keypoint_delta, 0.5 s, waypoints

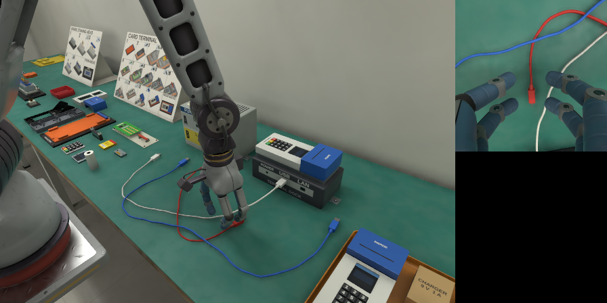R -36 465 455, 1 100 0, -55 0 84, 34, tips 18 -25 147, 18 25 146, -18 25 147, -18 -25 147. Base. Camera 525, -3 55 83, 100 6 0

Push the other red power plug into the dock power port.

R508519505494500509505500492t500506500i500495500m500495500r500505500
